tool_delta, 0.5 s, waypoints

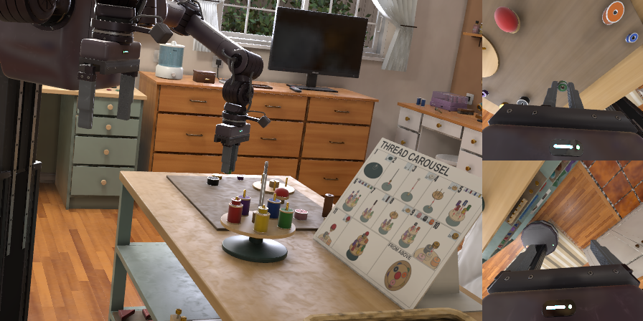R -192 203 1108, -1 100 0, -33 0 -94, 110. L 21 438 1851, 0 100 1, -50 0 -87, 20. Base. Camera 542, 3 22 98, 99 -13 0

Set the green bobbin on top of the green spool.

R500500500500500500500 L653626458499500487480 B500500500
